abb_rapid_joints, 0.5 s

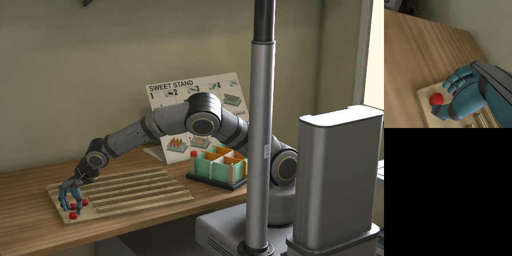R joints -84 48 -39 83 10 26 33, 404 455 889, 0 0 -100, 92 39 0, 33, tips 12 16 105, 17 62 105, 3 62 105. Torso joints 530. Base. Camera -1020 942 1597, 81 -50 -30, -53 -85 0
MoveAbsJ [-84.4,47.9,-38.5,83.2,10.2,25.7,32.7], vmax, fine, tool0;
g_MoveTo 33.4;
Set_thumb [12.4,15.8,104.5];
Set_index [17.4,61.8,105.5];
Set_middle [3.0,61.8,105.4];
Set_torso [529.9];
Set_base [0.0,0.0,0.0];

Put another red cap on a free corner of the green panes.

MoveAbsJ [-83.3,49.5,-37.3,83.2,10.8,24.2,32.6], vmax, fine, tool0;
g_MoveTo 16.2;
Set_thumb [12.5,24.6,104.5];
Set_index [17.4,51.0,105.5];
Set_middle [3.0,52.5,105.4];
Set_base [0.1,0.1,0.0];
